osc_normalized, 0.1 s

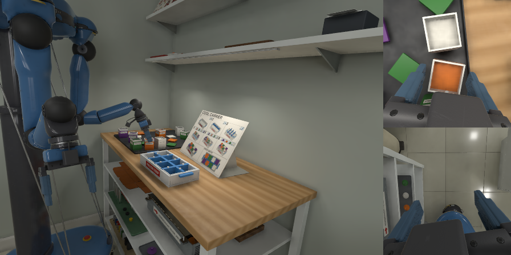R 309 -488 926, 20 -24 -95, -76 -65 0, 94. L 424 289 874, 37 8 -93, 22 -98 0, 74. Base. Camera 563 -1026 1232, 9 97 -20, 99 -8 6

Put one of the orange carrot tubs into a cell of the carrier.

[0.000, 0.000, 0.000, 0.000, 0.000, 0.000, -1.00, 0.001, -0.001, -0.005, 0.000, 0.000, 0.000, 0.28, 0.000, 0.000, 0.000]
